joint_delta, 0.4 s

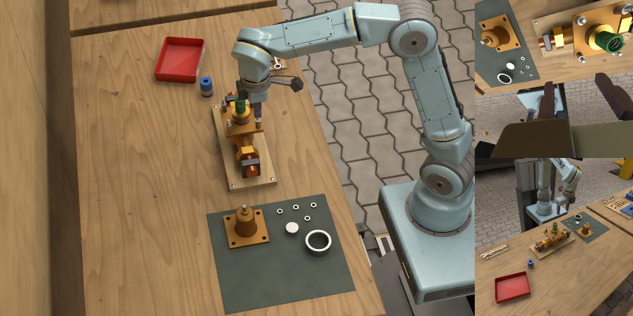R joints 43 16 32 90 -36 91 -38, 495 -150 233, -1 0 -100, 0 -100 0, 58. Torso joints 427. Base. Camera 693 1013 1480, -8 -64 -77, -98 18 -5

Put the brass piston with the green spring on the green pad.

R518579467451481466465500 B500500500
